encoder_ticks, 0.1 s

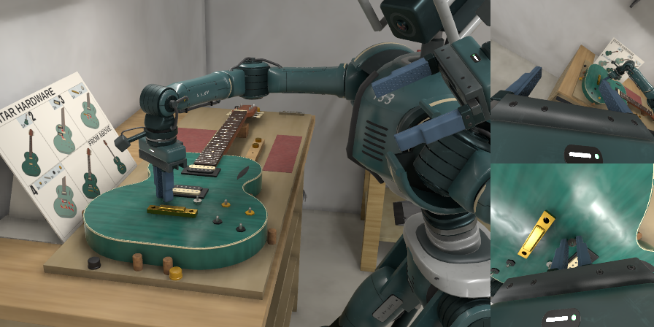R joints 86 18 -85 73 -94 93 12, 539 -73 88, 0 0 -100, 68 -73 0, 16. L joints 116 118 -25 139 128 -94 -134, 180 348 411, 89 -7 -46, 5 -97 24, 110. Torso joints 383. Base. Camera 357 994 616, 1 -92 -39, -100 -1 1
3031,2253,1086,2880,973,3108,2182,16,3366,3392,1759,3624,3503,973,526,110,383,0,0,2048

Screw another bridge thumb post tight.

3027,2250,1093,2874,967,3112,2490,9,3366,3392,1758,3625,3502,974,525,110,383,0,0,2048
